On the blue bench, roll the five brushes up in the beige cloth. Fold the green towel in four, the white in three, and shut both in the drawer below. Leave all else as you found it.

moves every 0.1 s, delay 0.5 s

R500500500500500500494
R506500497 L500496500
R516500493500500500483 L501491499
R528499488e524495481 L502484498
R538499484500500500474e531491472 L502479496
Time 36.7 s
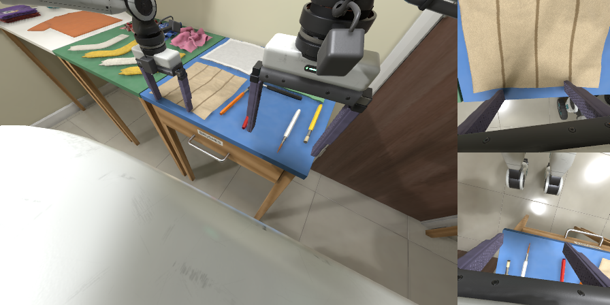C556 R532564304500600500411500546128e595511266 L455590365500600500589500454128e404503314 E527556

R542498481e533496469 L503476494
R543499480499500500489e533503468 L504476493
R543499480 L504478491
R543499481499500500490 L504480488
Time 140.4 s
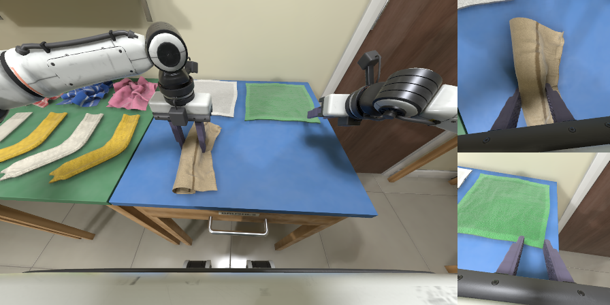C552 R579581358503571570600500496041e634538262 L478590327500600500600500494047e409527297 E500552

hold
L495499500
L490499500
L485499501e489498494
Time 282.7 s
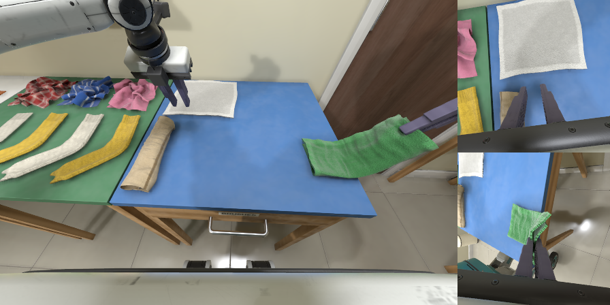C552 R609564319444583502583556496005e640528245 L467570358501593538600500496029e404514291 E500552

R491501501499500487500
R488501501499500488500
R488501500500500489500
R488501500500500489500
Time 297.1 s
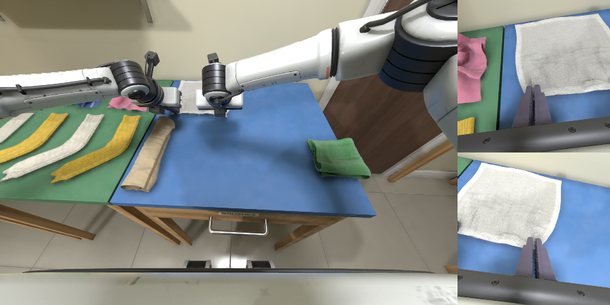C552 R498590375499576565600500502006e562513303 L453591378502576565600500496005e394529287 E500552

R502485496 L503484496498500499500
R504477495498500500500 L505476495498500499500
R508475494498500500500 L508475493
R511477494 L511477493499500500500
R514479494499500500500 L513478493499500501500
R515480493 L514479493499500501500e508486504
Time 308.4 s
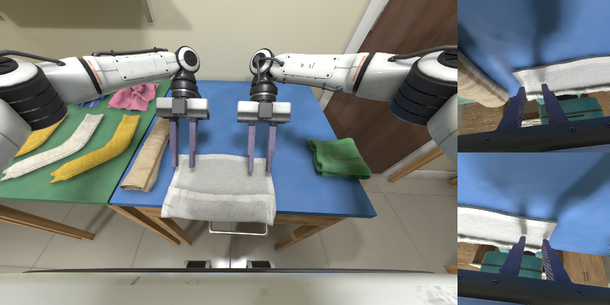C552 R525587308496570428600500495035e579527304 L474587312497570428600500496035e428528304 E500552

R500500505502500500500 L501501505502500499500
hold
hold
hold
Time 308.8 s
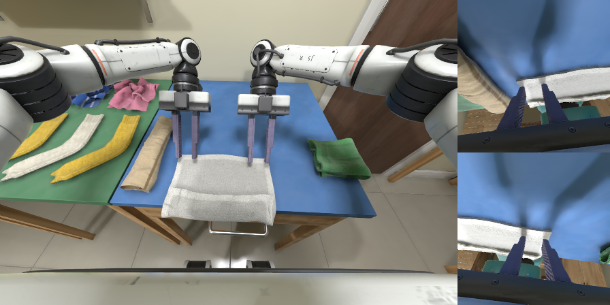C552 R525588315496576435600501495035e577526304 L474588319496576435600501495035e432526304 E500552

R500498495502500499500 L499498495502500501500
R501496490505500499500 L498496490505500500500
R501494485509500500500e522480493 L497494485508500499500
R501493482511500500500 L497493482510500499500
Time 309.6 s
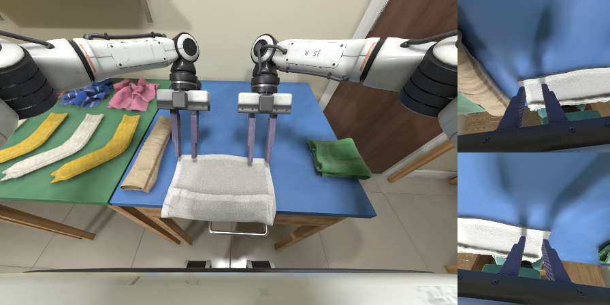C552 R525587313497581442600500495035e583520302 L474587316497581442600500495035e424522302 E500552

R502499479511500499500 L496500479511500499500
R502501479511500500500 L496501479510500499500
R502502478510500500500 L496501479510500499500
R503502479510500499500 L497501480510500499500
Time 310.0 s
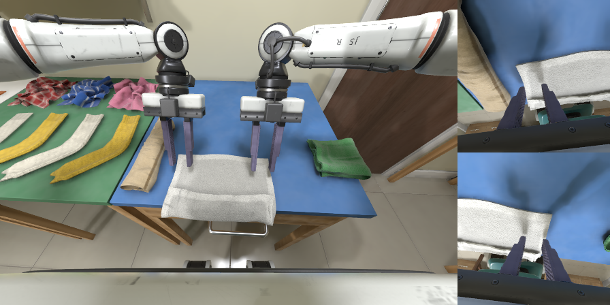C552 R526584304497590457600501495035e593512297 L472585308497590457600501495035e412515296 E500552

R502502482509500499500 L497503483510500500500
R501503485508500500500 L498504486509500500500
R501506491506500500500 L498506491506500500500
R500508495 L499507495
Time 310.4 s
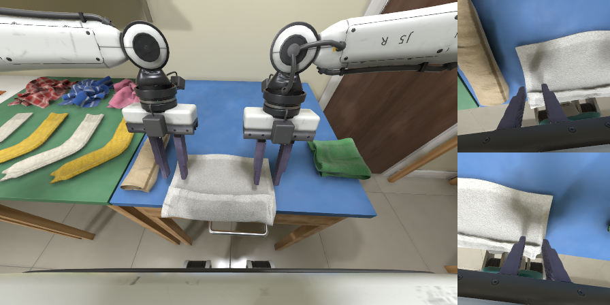C552 R527584294498596473600501495035e599506292 L470585299498596473600500495035e402511289 E500552

L500505498
R500502500 L500502500500500500500
L500500500
hold
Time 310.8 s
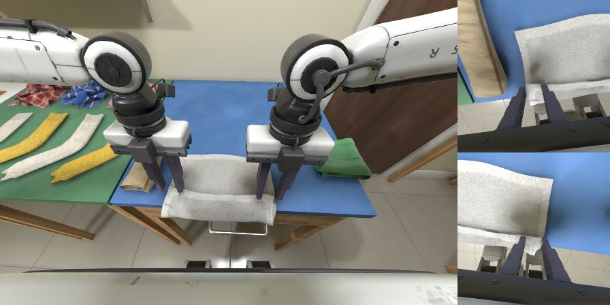C552 R528586288499599486600501495035e601503289 L469587293499599486600501495035e398509286 E500552

L500500500
R500502500 L500502500
R500505500 L500504500
R500506500 L500505500
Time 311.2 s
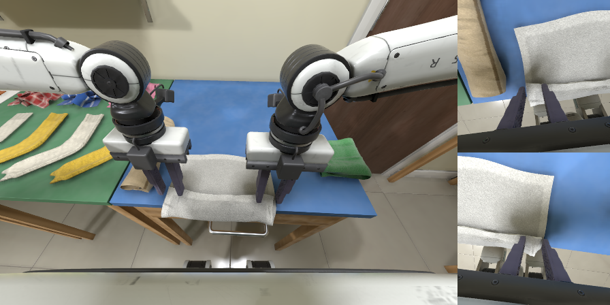C552 R528587287499599486600500495035e601503289 L469588292499599486600501495035e398510285 E500552

R500505500 L501505500
R499505500 L501504501
R499506500 L500504501
hold
hold
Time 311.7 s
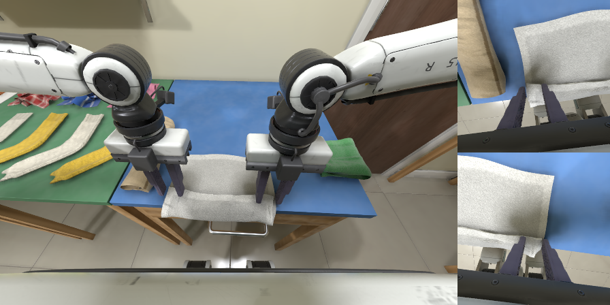C552 R528589287499599486600500495035e601504290 L469589292499599486600501495035e398510286 E500552

hold
hold
R499501500501500500493 L501500500500500500493
R498501500501500500490 L502501500500500500490
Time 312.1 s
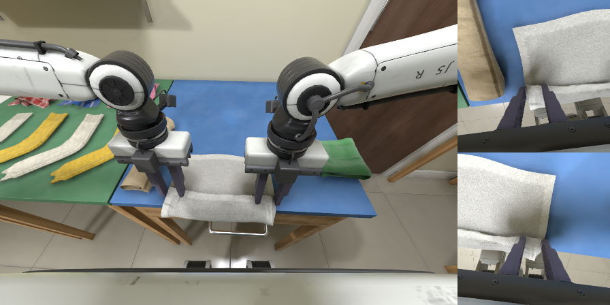C552 R527591287499599486600501495035e601505291 L470591292499599486600501495035e398511286 E500552

R498500500 L503501500
R498500500499500500490 L503500500
R498501500499500500492 L503500500
R497501500500500500490 L502500500500500500490e503496501
L502500500
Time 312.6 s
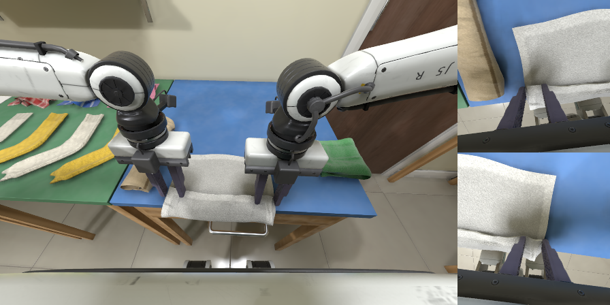C552 R527591287499599487600501495035e600505291 L470591292499599486600500495035e398511287 E500552

R498501500500500499494 L502501499500500500494
R497501500 L502501499
R497500500500500500497 L502500500500500500497
R498501500 L503500500
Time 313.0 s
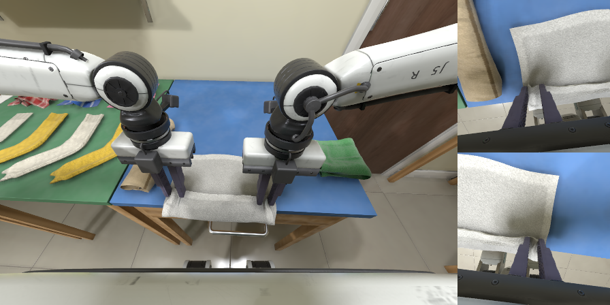C552 R526591287499599486600501495015e599505291 L471591292499599486600500495015e399510287 E500552

R498501500 L503501500
R497501500 L502501500
L502501500
R499502501500500500490 L501500500500500500490
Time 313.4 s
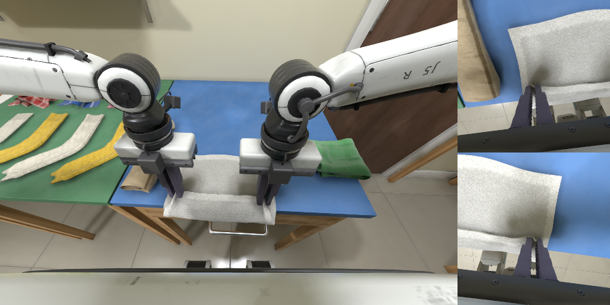C552 R525591287499599486600500495005e598504292 L472591292499599486600500495005e400510288 E500552

hold
hold
hold
R500499501501500500500 L500499500
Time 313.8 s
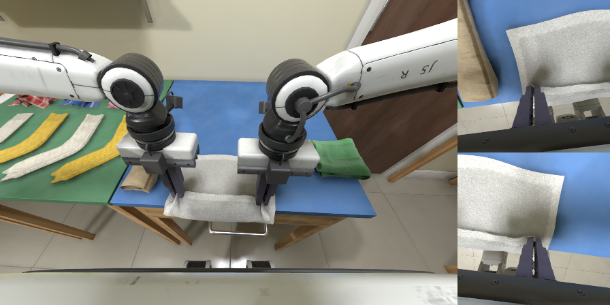C552 R524591287499599486600500495005e597504292 L473591292499599486600500495005e401510288 E500552

R500497501502500500500 L500497500501500500500
R500495500502500500500 L500494500503500500500
R500493500503500500500 L500492500503500500500
R500491500503500500500 L500492500503500500500
R500491501503500500500 L500492501503500500500
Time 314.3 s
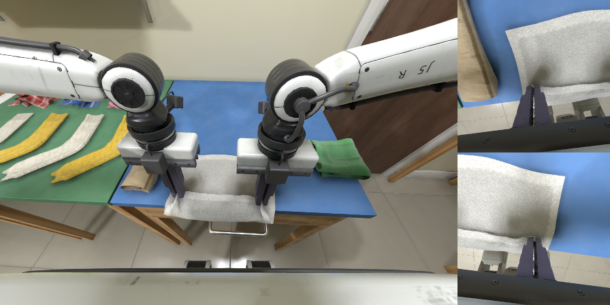C552 R524591287499599486600500495004e597504292 L473591292499599486600500495004e401510288 E500552

R500492502503500500500 L500492502503500500500
R500492504503500500500 L500492503503500500500
R500493506503500500500 L501493505503500500500
R500495507 L501495506
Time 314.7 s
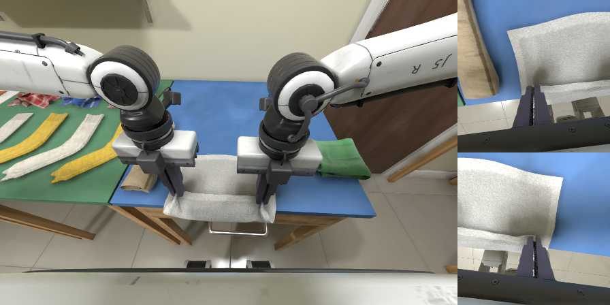C552 R524588287499600490600500495004e597502291 L473588292499600490600500495004e401508287 E500552

R500498507 L501499507
R500501507499500500500 L500502507499500500500
R501504507498500500500 L500504506498500500500
R501506505497500500500 L500505505497500500500
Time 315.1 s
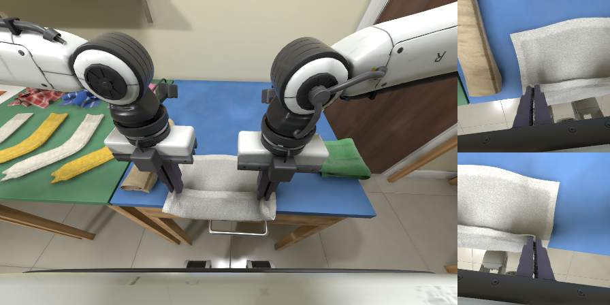C552 R524585289499600495600500495004e597499290 L473585293499600495600500495004e400506286 E500552

R500507504497500500500 L500507504497500500500
R500507504497500500500 L500507503497500500500
R500507503497500500500 L500507502497500501500
R500506502497500500500 L500506502497500501500
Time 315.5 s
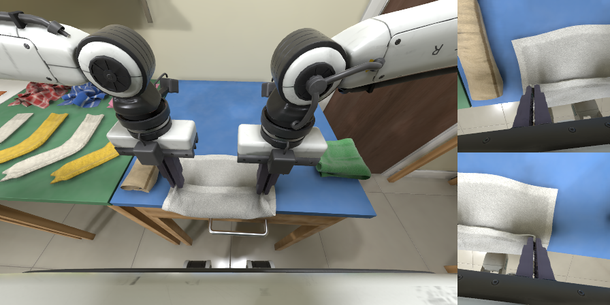C552 R524585292499600494600500495004e598501290 L474585296500600494600500496004e401507287 E500552

R500505501498500500500 L500505501498500500500
R500504500 L500503501498500500500
R500502500e500499499
R500501500499500500500e500498499 L500501500e501498500
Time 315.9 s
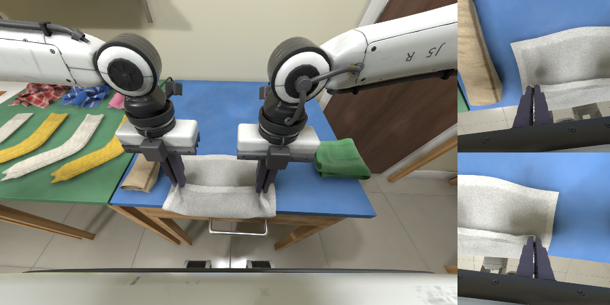C552 R524588294499599489600500495004e597504292 L474588298499599489600500496004e402509288 E500552

hold
R500500500
R500500500500500500510 L500500500500500500510
R502500500500500500505 L498500500500500500505
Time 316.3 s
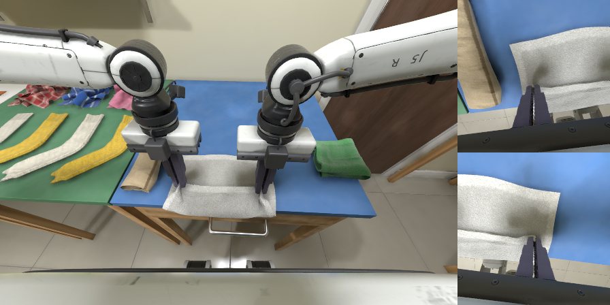C552 R524589294499599487600500495004e597504292 L474589298499599486600501495004e402510289 E500552

R504500500500500500514 L497500500500500500513
R504500500 L496500500
R504500500500500500518 L496500500500500500518
R504500500 L496500501
R504500500500500500527 L496500501500500500526
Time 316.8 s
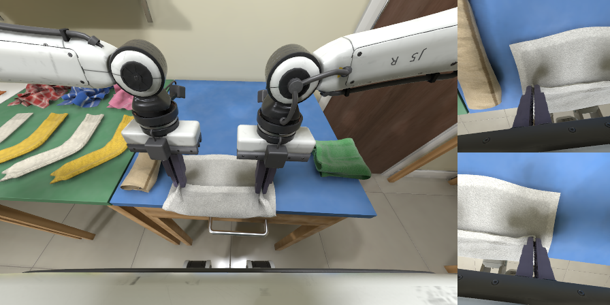C552 R524589294499599486600500495004e597504292 L473589298499599486600501495004e402510289 E500552

R504500500 L496500501
R504500500 L496500500
hold
L499500500
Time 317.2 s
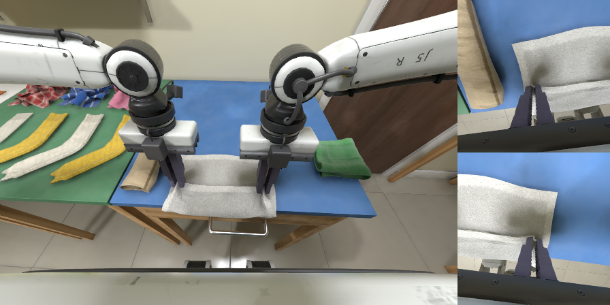C552 R526589294499599486600500495019e599504291 L472589298499599486600500495019e401510288 E500552

hold
hold
R500495503498500500500 L501495503497500500500
R500490506495500501500 L501490506494500500500
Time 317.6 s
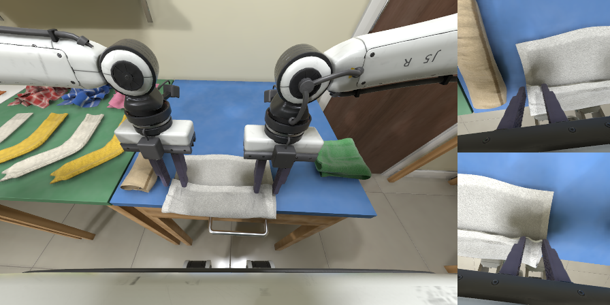C552 R528589294499599486600500495035e600505291 L470589298499599486600500495034e400510287 E500552

R499490510490500501500 L502491510491500500500
R499493514487500501500 L503494514488500501500
R498497517486499501500 L503497516486500501500
R497499517486500500500 L504499516486500501500
R497500517487500500500 L504500517487500501500
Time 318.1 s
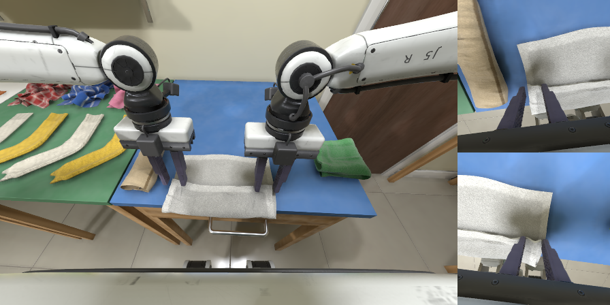C552 R528587295499598483600501495035e600505291 L470587300499598482600500495034e401510288 E500552

R497501518487500500500 L504501517487500501500
R497502519487500501500 L504501518487500501500
R497503520487500501500 L504502520487500501500
R498505519489500500500 L504505519489500500500e531514512
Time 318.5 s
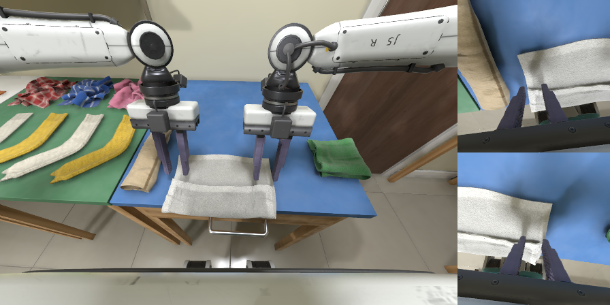C552 R527585302498593463600500495035e595511295 L472585306498593463600500495034e408514294 E500552

R499507518492500500500 L503507517492500500500e528512509
R499506514494500500500 L502506513495500501500
R499505510496500500500 L502505509496500501500
L501503505
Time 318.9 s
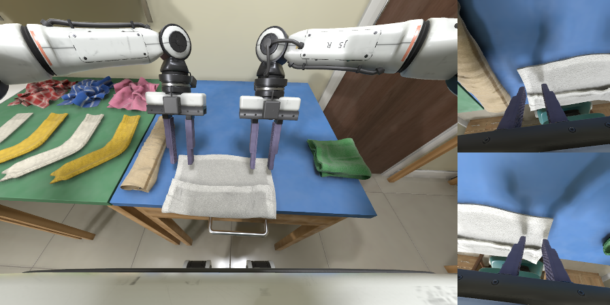C552 R526585310497583445600501495035e585518301 L473585314497583444600501495034e421520301 E500552

R500501501
L500500500
hold
R500501500 L500501500
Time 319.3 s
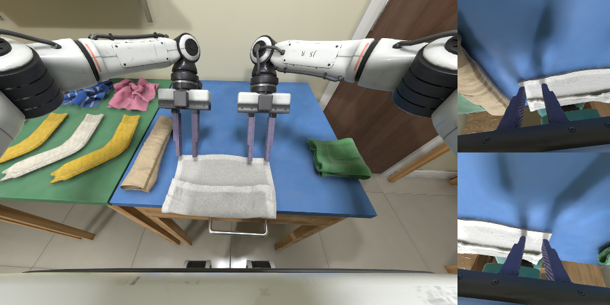C552 R525588316497577436600500496035e576524304 L475588320496577436600501495034e432525304 E500552

R500506499 L500504500
R500510499 L500507500
R500508498 L500505501
hold
hold
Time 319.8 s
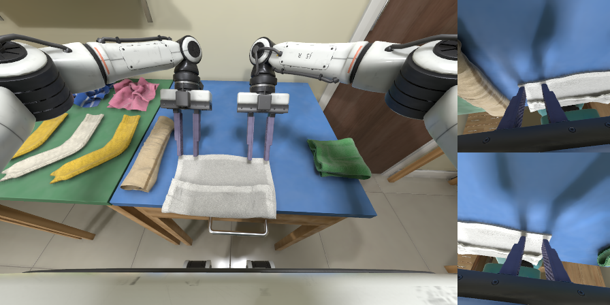C552 R525588316497577436600500496035e576525304 L475588320496577436600501495034e432526304 E500552

R500503500500500500493 L500501500500500500493
R499503500 L501501499
R498503500500500500490 L502501500500500500490
R497503500 L502501500
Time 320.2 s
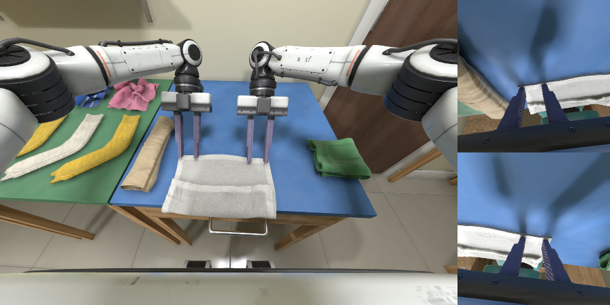C552 R525590316497577436600500496035e576526304 L475590320496577436600501495034e433527304 E500552

R498504500500500500492 L502502500500500500493
R497504500 L503501500
R498503500500500500496 L502501500500500500496
R497503500 L502502499
R497503500500500500495 L502502499500500500495
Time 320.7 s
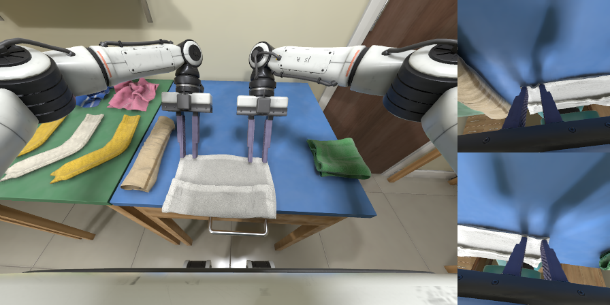C552 R524590316497577436600501496025e576526304 L475590320496577436600501495025e433527304 E500552

R497503500 L503502500
R498503500501500499497 L502502500500500500497
R497504500 L503502500
R497504500500500500500
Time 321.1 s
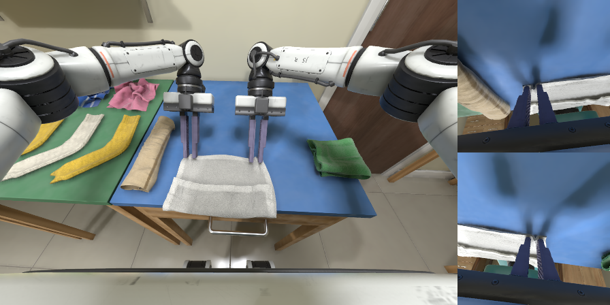C552 R524590316497576436600501496014e575526304 L476590320496577436600500495014e433527304 E500552

R497504500 L503502500
R497504500 L503502500
R497504500501500500490
hold
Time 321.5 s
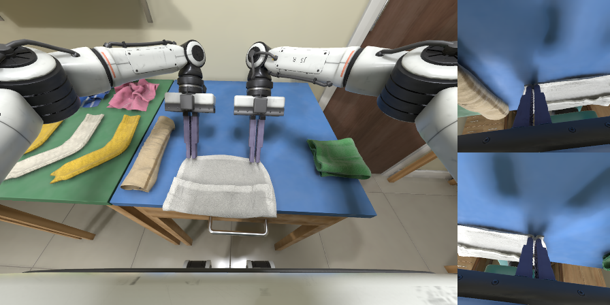C552 R523590316497577436600500496005e574526305 L477590320497577436600500495004e434527305 E500552

hold
L501503500
hold
hold
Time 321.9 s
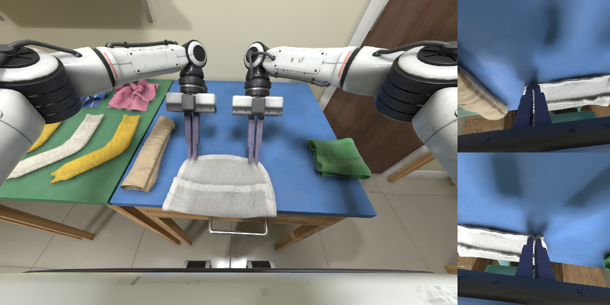C552 R522590316497576435600500496004e573526305 L478590320496577436600500495004e435527305 E500552

R499500500501501500500 L500499499501500500500
R499497500502501500500 L500496499502499500500
R500493498504500500500 L500491498504499499500
R500489497507500500500 L500488496506500499500
R500488496509501500500 L500487495509500499500
R500489495510501499500 L500489494510500499500
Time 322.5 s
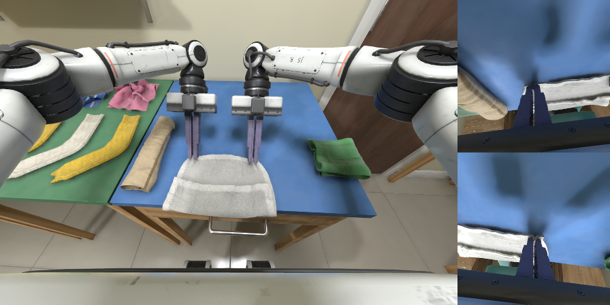C552 R521590316497577436600500495004e573526305 L478590320496577436600501495004e434527305 E500552

R500491493510500499500 L500490493511500499500
R499492492511500500500 L500491492511500500500
R499493491511500500500 L500492491511500500500
R500493491511500499500 L500493491511500499500e482483489
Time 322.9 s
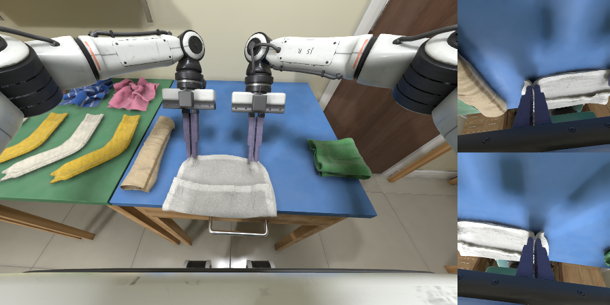C552 R521586315497583444600501495004e579520303 L478586318498583444600500496004e428522303 E500552

R500494491511500499500 L499494491511500499500
R499494491511500500500 L499494490511500499500
R499495491511500500500 L500494490511500499500
R500496490511500499500 L500495489512500500500
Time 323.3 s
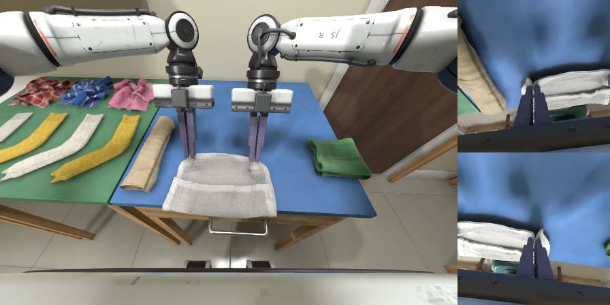C552 R521583312497591459600501495003e586513300 L478582314498591458600500496004e419515299 E500552

R500497489512500499500 L499497489512500500500
R500497489512500500500 L499497489511500499500
R499498491510501500500 L499498490510500499500
R499499492508501499500 L499499491509500500500
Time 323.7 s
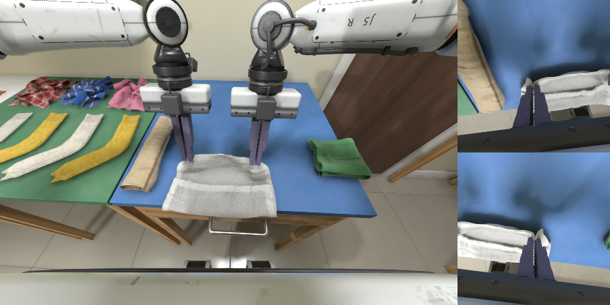C552 R521580308498597475600501495003e591506296 L478579310499597475600500496004e411508294 E500552

R500499493507500499500 L500499493506500500500
R500499495505500500500 L500499495504500500500
R500500498 L500500497502500500500
R500501499500500500500
